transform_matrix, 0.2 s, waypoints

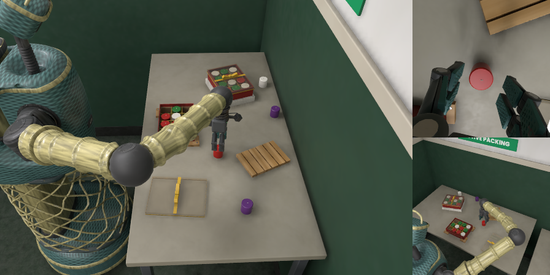R 744 -66 84, 1 0 -100, -14 -99 0, 62. Base. Camera 698 -1057 1098, -1 71 -71, 100 2 1
matrix: 0.989 -0.144 0.010 0.744 -0.144 -0.990 -0.001 -0.066 0.010 0.000 -1.000 0.084; gripper: 0.062
base: 0.000 0.000 0.000

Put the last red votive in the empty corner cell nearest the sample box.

matrix: 0.989 -0.144 0.011 0.742 -0.144 -0.990 -0.001 -0.066 0.011 0.000 -1.000 0.072
